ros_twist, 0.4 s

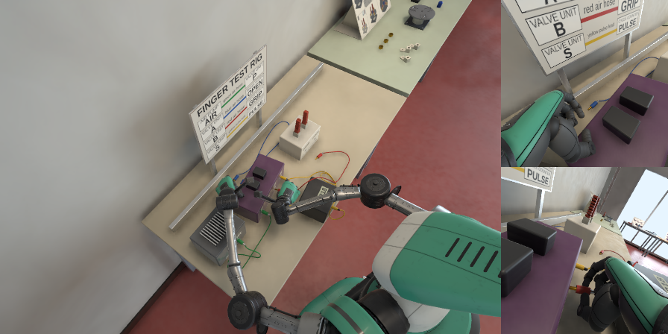R 604 17 38, 36 -11 -92, 38 -89 26, 1, tips 15 35 106, 20 57 109, 6 46 63, -10 43 56, -22 42 51. L 688 178 104, 2 -42 -91, -100 -1 -1, 12, tips 17 -28 106, 17 -66 108, 7 -44 74, -10 -40 66, -21 -39 60. Base. Camera 149 411 1185, 47 -26 -85, -55 -84 -5

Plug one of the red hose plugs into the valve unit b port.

right_twist: {linear: {x: -0.002, y: -0.007, z: -0.006}, angular: {x: -0.07, y: 0.09, z: 0.43}}
right_gripper: {position: 0.000}
right_thumb: {thumb_x: 0.001, thumb_y: -0.019, thumb_z: 0.012}
right_index: {index_x: -0.002, index_y: 0.015, index_z: 0.013}
right_middle: {middle_x: 0.000, middle_y: 0.000, middle_z: -0.003}
right_ring: {ring_x: 0.000, ring_y: 0.000, ring_z: 0.000}
right_little: {little_x: 0.000, little_y: 0.000, little_z: 0.000}
left_twist: {linear: {x: 0.000, y: 0.000, z: 0.000}, angular: {x: 0.00, y: 0.00, z: 0.00}}
left_gripper: {position: 0.011}
left_thumb: {thumb_x: 0.000, thumb_y: 0.000, thumb_z: 0.000}
left_index: {index_x: 0.000, index_y: 0.000, index_z: 0.000}
left_middle: {middle_x: 0.000, middle_y: 0.000, middle_z: 0.000}
left_ring: {ring_x: 0.000, ring_y: 0.000, ring_z: 0.000}
left_little: {little_x: 0.000, little_y: 0.000, little_z: 0.000}
cmd_vel: {linear: {x: 0.000, y: 0.000}, angular: {z: 0.000}}
